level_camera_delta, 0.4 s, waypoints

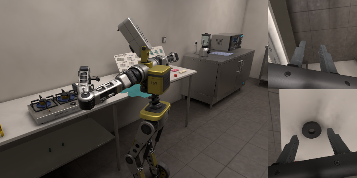R 348 671 2020, 9 98 19, -92 0 39, 62. L -330 539 1158, 0 100 0, 36 0 -93, 30. Base. Camera 702, -1 37 93, 100 3 0

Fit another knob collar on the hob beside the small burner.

R499515499 L500500500 B500500500
